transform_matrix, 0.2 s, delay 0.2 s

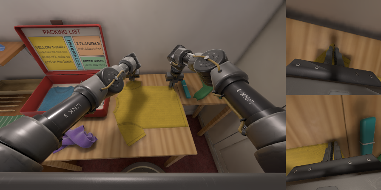R 691 -209 15, 4 0 -100, 3 -100 0, 6. L 759 82 17, 38 1 -92, 4 -100 0, 8. Base. Head 0 52. Camera 123 0 626, 62 0 -79, 0 -100 0
right matrix: 0.999 0.032 0.043 0.691 0.032 -0.999 -0.004 -0.209 0.043 0.005 -0.999 0.015; gripper: 0.006
left matrix: 0.923 0.037 0.383 0.759 0.034 -0.999 0.013 0.082 0.383 0.001 -0.924 0.017; gripper: 0.008
base: 0.000 0.000 0.000
head: 0.002 0.906

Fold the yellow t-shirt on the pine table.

right matrix: 0.999 0.033 0.034 0.691 0.033 -0.999 0.005 -0.208 0.034 -0.004 -0.999 0.010
left matrix: 0.927 0.037 0.374 0.758 0.034 -0.999 0.013 0.082 0.375 0.001 -0.927 0.013; gripper: 0.005
